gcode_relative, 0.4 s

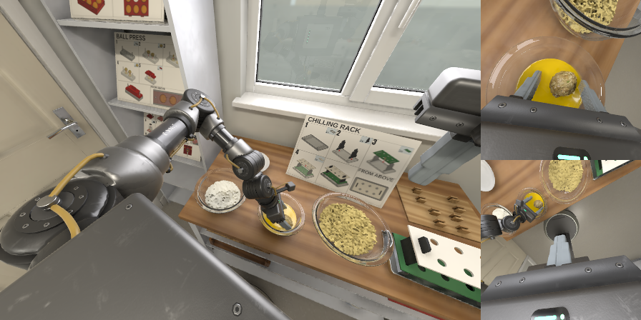R 377 -83 470, 0 0 -100, 0 -100 0, 0. L 440 58 53, 26 -52 -82, -83 -55 8, 74. Base. Head 34 46. Camera 117 46 643, 58 39 -72, 57 -83 0

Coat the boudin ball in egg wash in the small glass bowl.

T1 G91 G1 X0.0 Y0.0 Z0.0 A0.0 B0.0 C0.0 S0.4
T2 G91 G1 X-1.8 Y-1.7 Z-0.9 A-0.7 B-1.9 C-16.3 S73.7
